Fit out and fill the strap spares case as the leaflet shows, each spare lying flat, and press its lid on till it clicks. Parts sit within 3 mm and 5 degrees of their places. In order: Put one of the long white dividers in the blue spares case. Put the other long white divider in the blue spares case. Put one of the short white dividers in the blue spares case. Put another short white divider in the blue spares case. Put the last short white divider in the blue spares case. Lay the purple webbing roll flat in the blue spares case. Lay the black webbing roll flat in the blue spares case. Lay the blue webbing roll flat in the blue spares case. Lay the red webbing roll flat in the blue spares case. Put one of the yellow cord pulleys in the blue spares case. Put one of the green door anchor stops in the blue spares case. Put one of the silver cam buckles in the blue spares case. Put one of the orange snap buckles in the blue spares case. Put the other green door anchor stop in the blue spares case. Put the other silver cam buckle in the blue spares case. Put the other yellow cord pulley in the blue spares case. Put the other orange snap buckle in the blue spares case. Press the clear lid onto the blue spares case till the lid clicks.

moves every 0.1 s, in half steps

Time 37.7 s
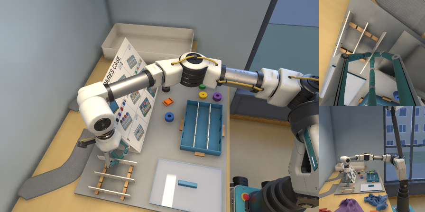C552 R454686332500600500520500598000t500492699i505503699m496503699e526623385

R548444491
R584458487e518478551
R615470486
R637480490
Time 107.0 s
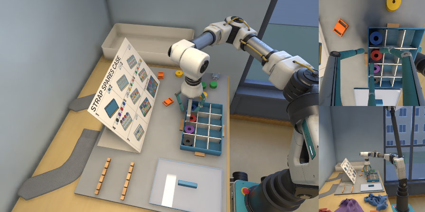C552 R527688386500600500576500435054t500467699i529517700m470517700e578632455

hold
R500496500t500501500i499499500m502499500
R500484510t500505499i494497499m506497499
R498472526t500501500i499499500m502499500
R494470558
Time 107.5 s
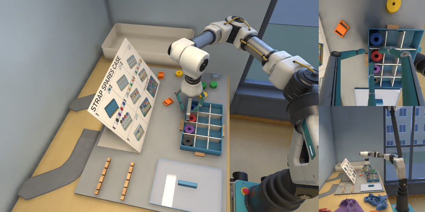C552 R526687387500600500576500435048t500469699i526515699m474515699e579631456

R492476589
R488482616
R489486627
R487488631500500500500
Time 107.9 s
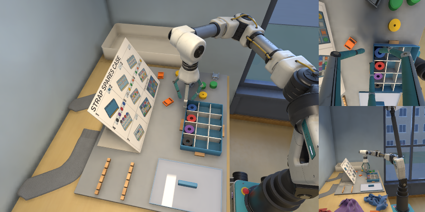C552 R525684403500600500576500435051t500468700i528516700m473516699e590631460

R488492633e570496519
R487494634
R487496634
R487498634
